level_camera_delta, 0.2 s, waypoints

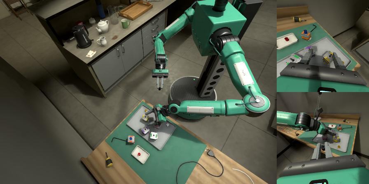R 75 751 564, -10 38 -92, -99 0 11, 15. L -19 845 370, -80 60 -8, -10 0 99, 68. Camera 1735, -8 81 57, 100 10 0

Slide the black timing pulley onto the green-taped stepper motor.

R500499499500500500485 L514499469500512503503
